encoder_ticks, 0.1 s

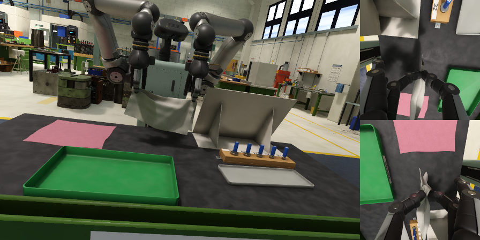R joints 151 19 -123 102 -72 56 -16, 458 -107 1094, -5 0 -100, -100 0 5, 0, tips 0 3 142, 23 78 145, 0 21 144, -23 78 145. L joints 151 20 -122 103 -74 56 -17, 455 118 1093, -6 0 -100, 100 1 -6, 0, tips 0 10 143, 23 -84 143, 0 -2 142, -23 -78 145. Torso joints 602. Base. Camera 1319 -55 1231, -95 15 -26, 11 98 15
3765,2263,654,3209,1229,2687,1872,0,0,3,142,23,78,145,0,21,144,-23,78,145,3763,2277,655,3215,1208,2685,1856,0,0,10,143,23,-84,143,0,-2,142,-23,-78,145,602,0,0,2048

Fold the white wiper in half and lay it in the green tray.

3765,2263,654,3209,1229,2687,1871,0,0,21,132,23,78,145,0,-8,132,-23,78,145,3763,2277,654,3215,1208,2685,1856,0,0,-9,133,23,-89,140,0,21,128,-23,-78,145,602,0,0,2048
